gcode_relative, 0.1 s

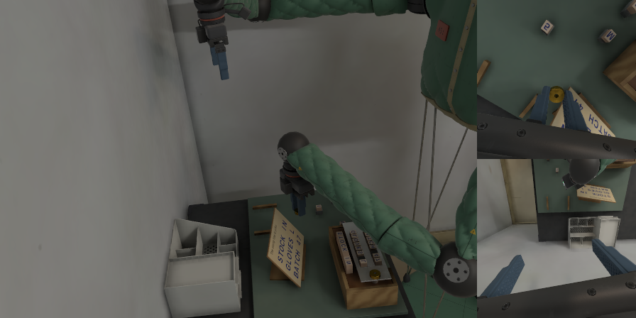R 745 -132 528, 0 0 -100, 0 100 0, 110. L 597 -16 98, 0 -1 -100, -24 97 -1, 22. Camera 903 1076 961, -12 -85 -51, -97 21 -13

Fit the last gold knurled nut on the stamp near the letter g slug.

T2 G91 G1 X-16.0 Y17.7 Z6.3 A0.4 B-0.5 C10.2 S12.7
